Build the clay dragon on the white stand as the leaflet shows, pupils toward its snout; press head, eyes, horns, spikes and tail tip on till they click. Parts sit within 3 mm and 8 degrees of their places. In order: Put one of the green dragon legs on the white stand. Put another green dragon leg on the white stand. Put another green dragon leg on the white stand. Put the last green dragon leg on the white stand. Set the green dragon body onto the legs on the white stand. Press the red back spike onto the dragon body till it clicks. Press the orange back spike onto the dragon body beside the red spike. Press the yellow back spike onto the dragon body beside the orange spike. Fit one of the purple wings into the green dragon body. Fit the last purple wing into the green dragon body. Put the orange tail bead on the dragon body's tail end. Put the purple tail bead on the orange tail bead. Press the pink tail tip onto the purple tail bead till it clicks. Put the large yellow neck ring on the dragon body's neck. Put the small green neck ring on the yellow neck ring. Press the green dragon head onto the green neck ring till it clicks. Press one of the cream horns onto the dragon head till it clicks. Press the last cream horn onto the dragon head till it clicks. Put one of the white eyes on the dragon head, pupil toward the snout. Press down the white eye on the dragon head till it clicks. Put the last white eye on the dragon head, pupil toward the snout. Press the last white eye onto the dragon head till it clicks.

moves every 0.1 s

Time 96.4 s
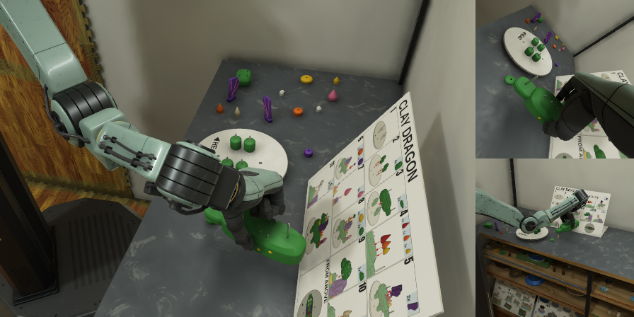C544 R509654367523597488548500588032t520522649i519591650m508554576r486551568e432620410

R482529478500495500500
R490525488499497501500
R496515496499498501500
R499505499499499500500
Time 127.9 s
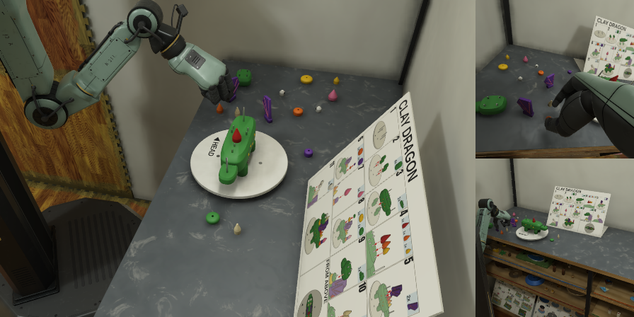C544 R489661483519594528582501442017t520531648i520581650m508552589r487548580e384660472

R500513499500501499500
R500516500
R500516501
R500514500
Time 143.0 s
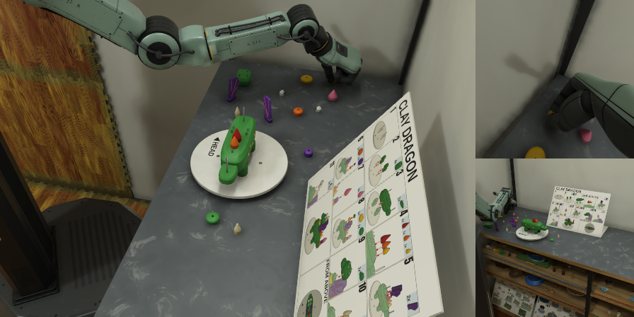C544 R573671515503594534600500490000t519541649i522568650m508552583r487549573e456624482

R500498501
R500495501
R500487500
R500477500
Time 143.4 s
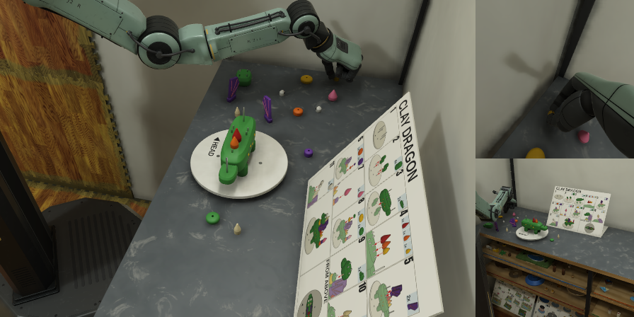C544 R573667515503594534600500490000t519541649i522568650m508552583r487549573e456624482

R498466497
R495457493500501500500
R490455486
R483459478
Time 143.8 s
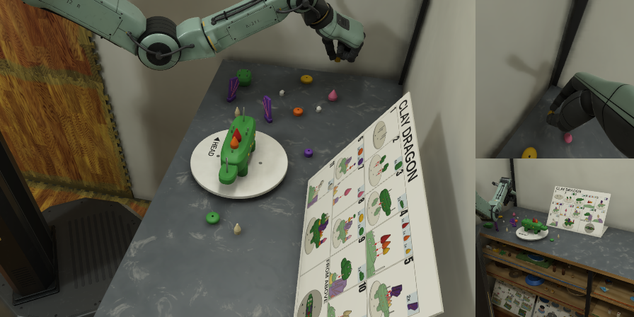C544 R570649511505594534599499489000t519541649i522568650m508552583r487549573e456624481

R478467470500502501500
R475475465500504501500
R472483461500504501500
R470489459500504501500
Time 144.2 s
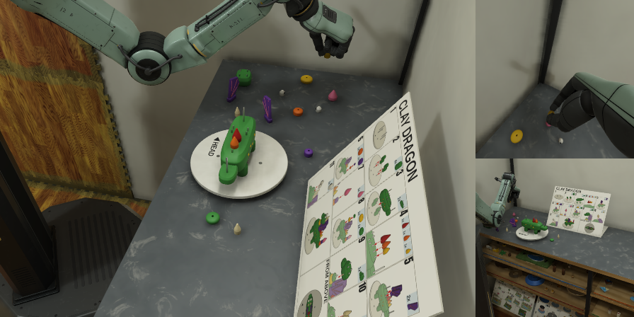C544 R558638495507594534599499483000t519541649i522568650m508552583r487549573e451630475

R470493458500504501500
R470496458500503501500
R469497458500503502500
R469497458500503502500
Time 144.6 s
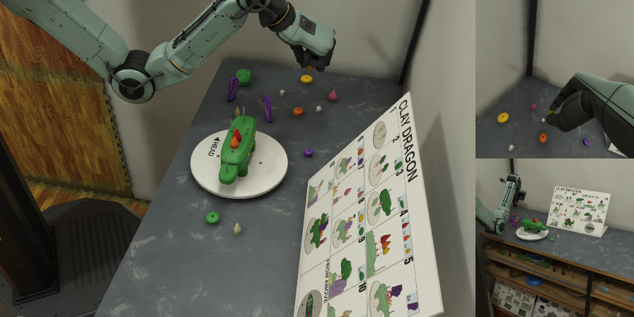C544 R544636477509594534597499477000t519541649i522568650m508552583r487549573e443637467

R470497458500502501500
R469497458500502501500
R469498458500503501500
R470497458500503501500
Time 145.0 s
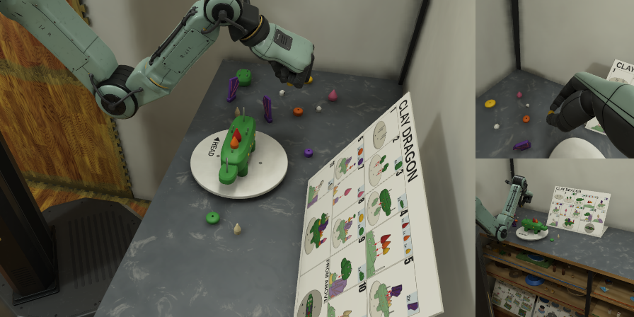C544 R531635459511594533596499473000t519541649i522568650m508552583r487549573e435642459

R470497458500503501500
R469497458500503501500
R469497458500503501500
R469498458500504502500
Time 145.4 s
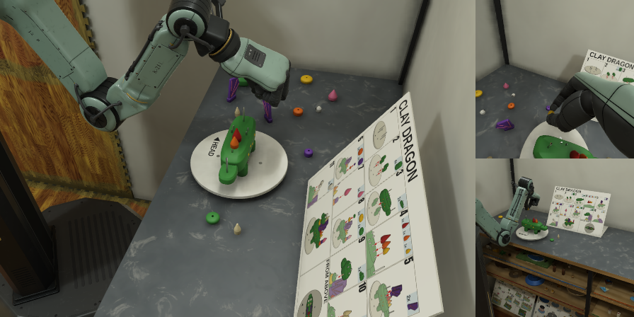C544 R517633440512594533595499468000t519541649i522568650m508552583r487549573e428645451

R469500458499505501500
R470502458499505501500
R471508459500504501500
R473515462500503501500
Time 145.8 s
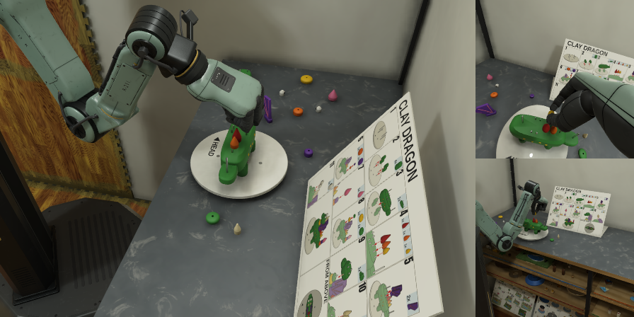C544 R503635423514594532592499461000t519541649i522568650m508552583r487549573e420647444

R479520471
R487523484500501501500
R495518494500501500500
R499508498
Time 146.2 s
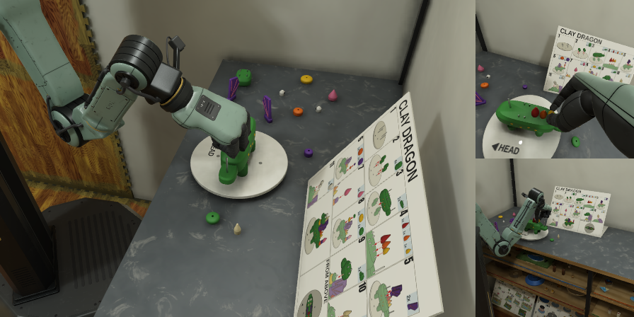C544 R499643416514594532592500460000t519541649i522568650m508552583r487549573e413651444

hold
hold
hold
R500501500
R500502500499501501500
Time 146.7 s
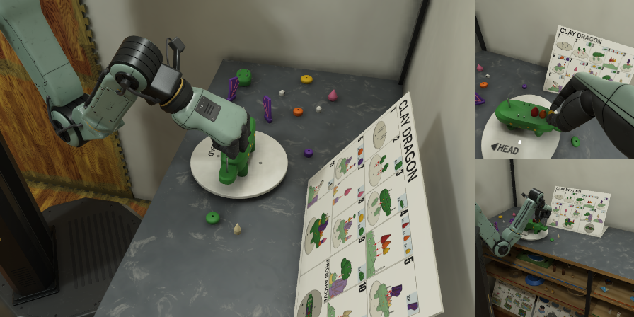C544 R498644416514594531591500459000t519541649i522568650m508552583r487549573e412651444

R500503500
R500504500500500500500
R500505500
R500504500
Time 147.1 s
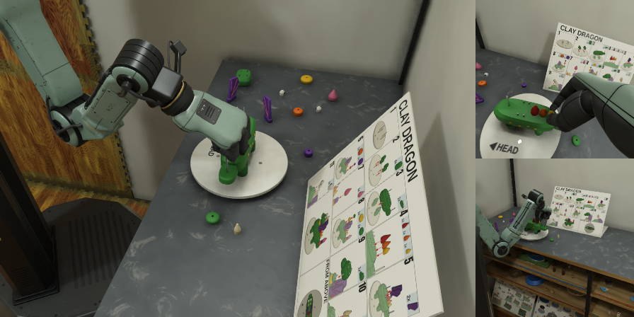C544 R499646416514594531591500459000t519541649i522568650m508552583r487549573e412651445

R500502500
hold
hold
R500502500
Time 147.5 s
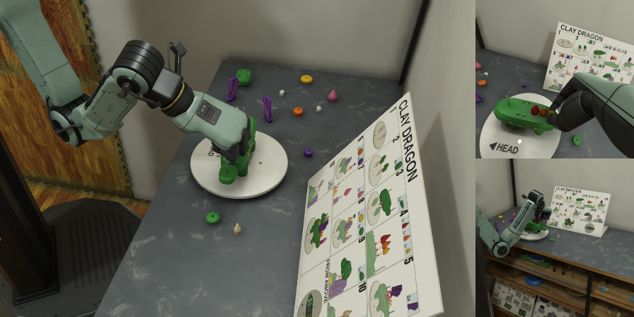C544 R499646416514594531591500459000t519541649i522568650m508552583r487549573e411652445

R500504500
R500506500r500500501
R500508500
R500509500t501508498
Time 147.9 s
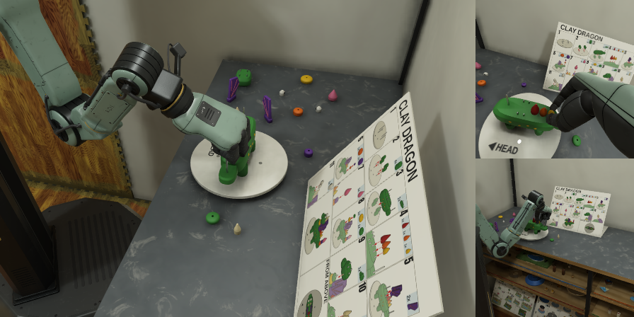C544 R499647416515594531591499459001t520540649i522568650m508552583r487549574e411652446

R500510500
hold
Rt500509498i501492498r500500499
R500507501
R500504501
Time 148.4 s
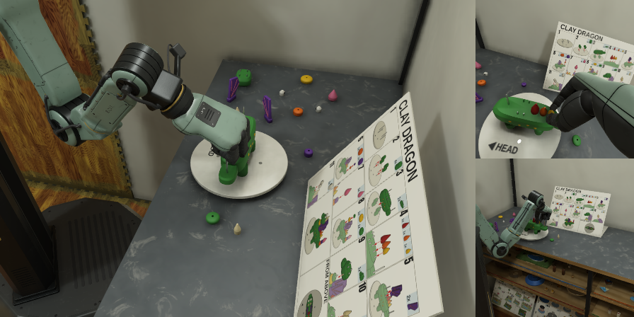C544 R498647416514594531591499459001t520540649i522568651m508552583r487549573e411652446

R500502500
R500500500m500501499
Rt500507498i501493498
hold
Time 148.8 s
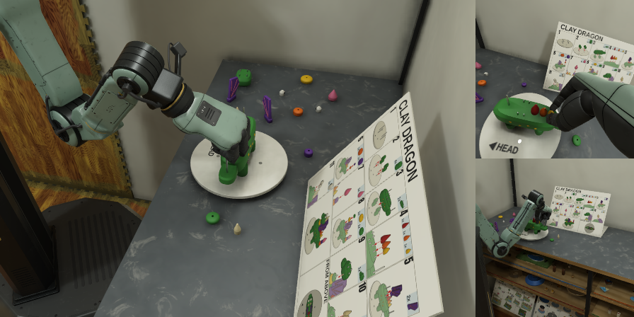C544 R499646416514594531591500459001t520540649i522568651m508553582r487549573e411652446

R500501500
Rm500499501r500500501
Rt500505498i501495498
Rt500502500i500498500m500501500r500501500
Rt500500501i500501500m500501499r500500499
R500500500t500499500
Ri500501500
Rt500499500i500501500
Rt500497500i499503500
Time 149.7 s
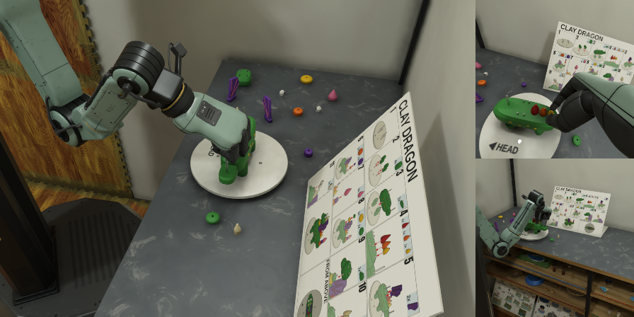C544 R499646416514594531591500459004t520538649i522570651m508553582r487549573e411652446

Rt500493499i499509499m500500502r500500502
Rt500492499i499510499r500499505
R500500500t500496500i499507500m500500503r500499505
Rm500500503r500500504
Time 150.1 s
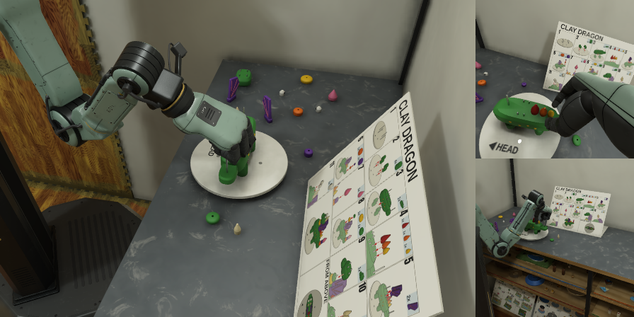C544 R499647416514594531591500459016t520531649i520580650m508553584r487548578e411652446

Rt500502500
Ri500499500m499500503r500500502
hold
Rm500500502
Rm500500502
hold
Rm500499501
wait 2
R500499500
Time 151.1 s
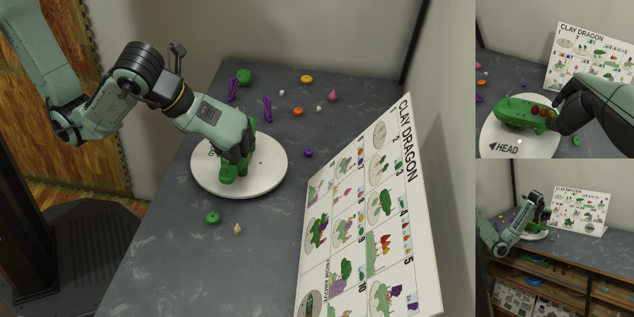C544 R499647416514594531591500459013t520533648i520579650m508552589r487548580e411652446

R500496500e500496500
R500491500e500491500
R500487500e500486500
R500483500e499483500
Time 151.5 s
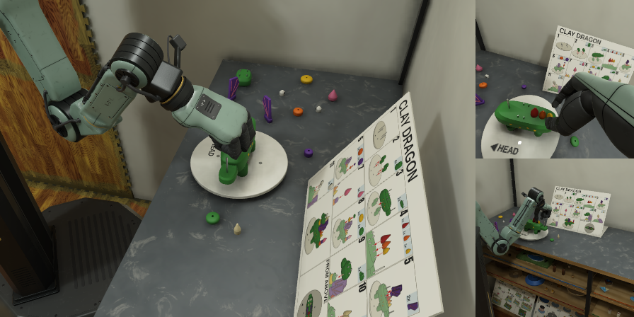C544 R499642416514594531591500459013t520533648i520579650m508552589r487548580e411648446

R500480500e500480500
R500476500e502479499
R500475500e502479498
R500477500e501479499
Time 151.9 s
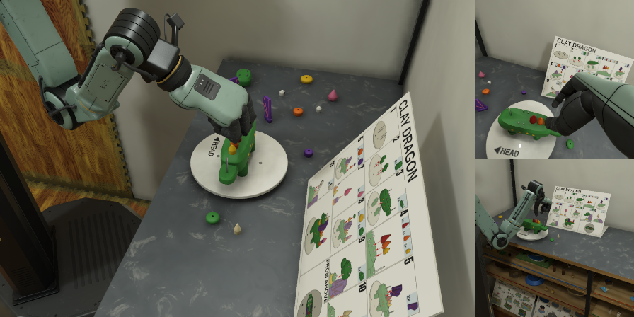C544 R499631416514594531591500459013t520533648i520579650m508552589r487548580e412639445

R500479501e500479500
R499480501e499480500
R499480500e500480500
R500479500e500480499
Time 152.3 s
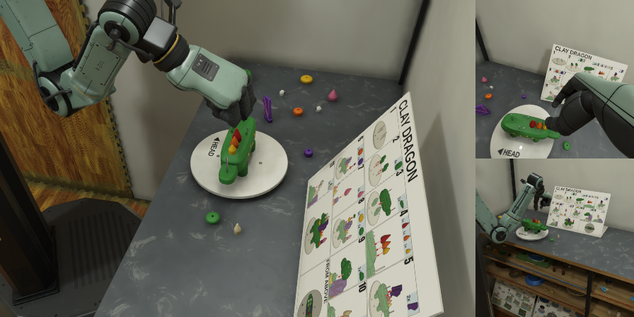C544 R498622416514594531591500459013t520533648i520579650m508552589r487548580e412630445

R500480500e500480500
R500482500e499480501
R500481500e499480500
R500480500e500480500
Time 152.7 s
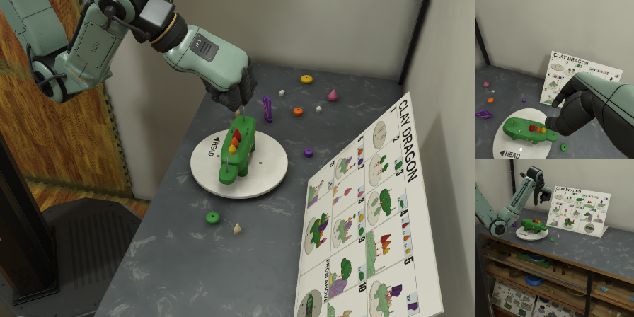C544 R499613416514594531591500459013t520533648i520579650m508552589r487548580e412621445

R500479500e501480500
R500480500e500480500
R500480500e500480500
R500481500e500480500
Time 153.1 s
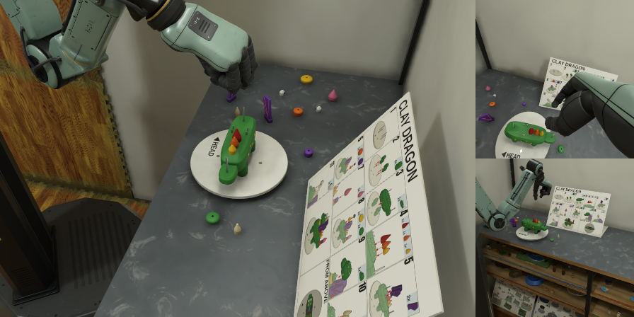C544 R499604416514594531591500459013t520533648i520579650m508552589r487548580e412612445

R500480500e500480500
R500480501e500480500
R500480501e500480500
R500481500e500480500
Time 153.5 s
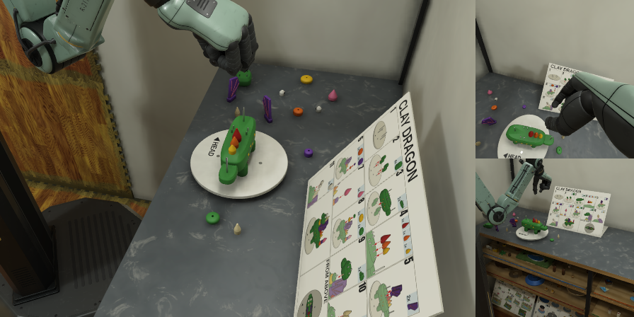C544 R499595416514594531591500459013t520533648i520579650m508552589r487548580e412603445

R500480500e500480500
R500480500e500480500
R500480500e500480500
R500480500e500480500
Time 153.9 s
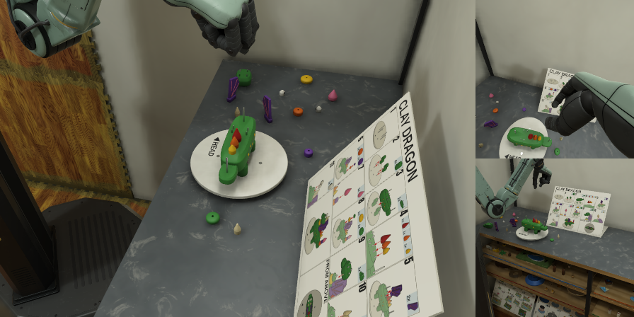C544 R499586416514594531591500459013t520533648i520579650m508552589r487548580e412594445

R500481500e499480500
R500483500e498481501
R499487500e497483502
R499492500e498489502
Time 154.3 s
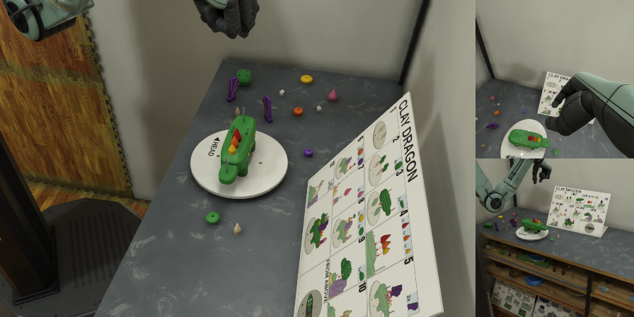C544 R498580416514594531591500459013t520533648i520579650m508552589r487548580e411585445

R500497500
hold
hold
hold
hold
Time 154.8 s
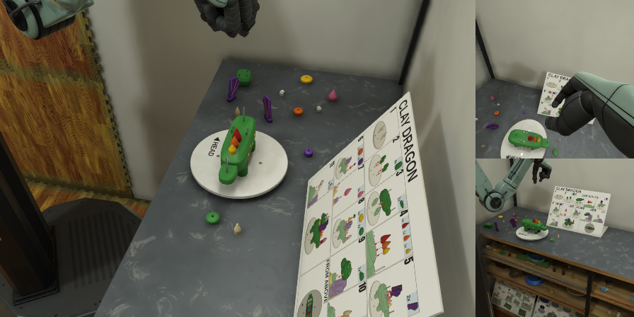C544 R499580416514594531591500459013t520533648i520579650m508552589r487548580e411585446

R503506510499503501500t500497500i500503499
R507514521497507501500t500494500i499506499
R510521532496510502500t500491500i499509500
R512525539495512502500t500491500i499509500
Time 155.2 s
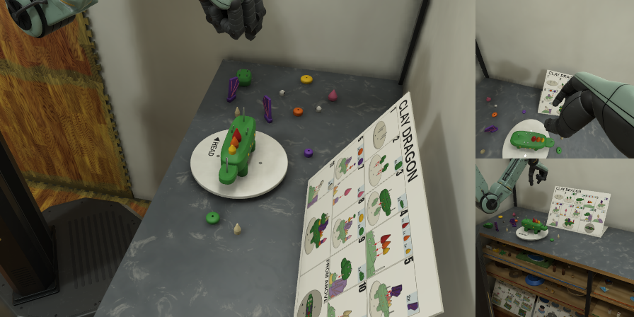C544 R501585424514595526587501451022t520527648i520585650m508552589r487548580e409587453

R513528541495513503500
R513529541495513503500i500503500
R513529540495513503500
R513529541495513504500
